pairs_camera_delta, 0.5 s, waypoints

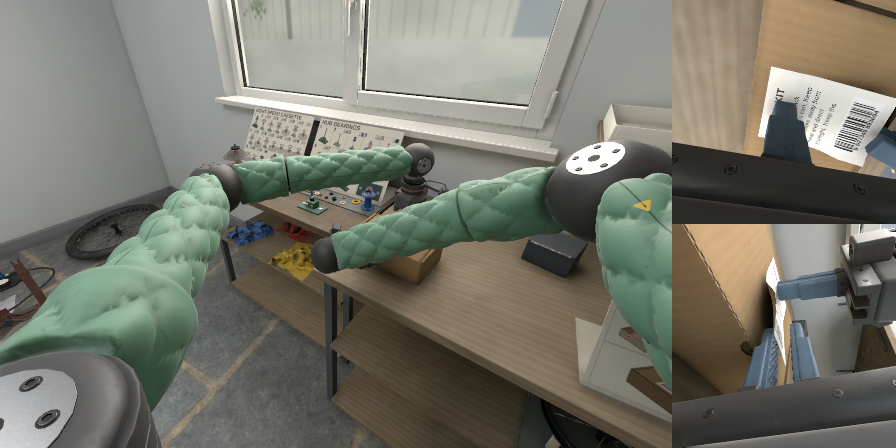R 151 42 818, 81 -15 57, 11 -91 -40, 14. L 212 11 882, 0 85 53, -64 40 -65, 0. Base. Camera 1325, 0 -85 -53

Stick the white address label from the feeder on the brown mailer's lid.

R: position x=-48 y=+11 z=-44 rotation rx=-0.1 ry=+0.1 rz=-0.1 | L: position x=+0 y=+1 z=+0 rotation rx=+0.0 ry=+0.0 rz=+0.0 | base forward=+0 left=+0 turn_left=+0.0
